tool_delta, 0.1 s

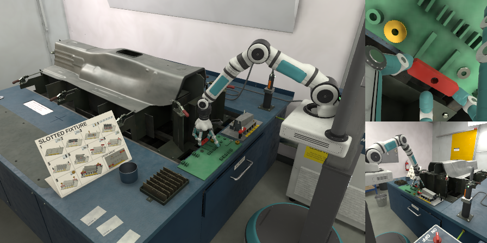R 122 945 1412, 0 100 -1, -83 -1 -56, 53, tips 0 -38 146, 100 -33 140, 24 39 147, -11 15 140, -90 -29 145. Base. Camera 996, 0 50 87, 100 0 0

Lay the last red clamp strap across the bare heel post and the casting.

R499500494500500500485t500518493i499500501m487470489r500500500l500500500 B500500500
